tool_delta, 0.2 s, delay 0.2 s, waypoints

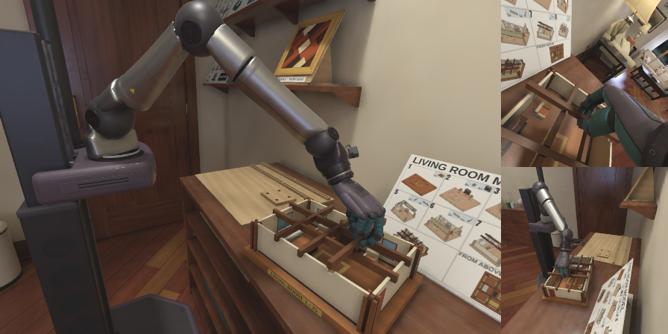R 257 325 473, 3 100 -2, 64 -3 -77, 5, tips 14 36 124, 24 56 125, 6 57 125, -10 43 56, -22 42 51. Base. Camera 460, 1 32 95, 100 -2 0

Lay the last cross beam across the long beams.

R500499508499499500495t501512496i499494498m500494497r500500500l501499500 B500500500
